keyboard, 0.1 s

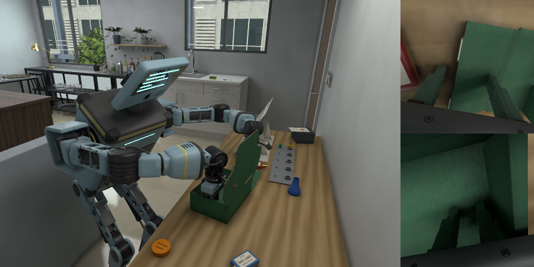R 60 599 794, 0 100 -1, -52 0 -86, 25. L 237 593 1078, -11 97 -20, -51 -23 -83, 60. Base. Camera 614, 1 35 94, 100 -2 0

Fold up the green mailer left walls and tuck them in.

L> a2 r3 s2 k1 j1 x10
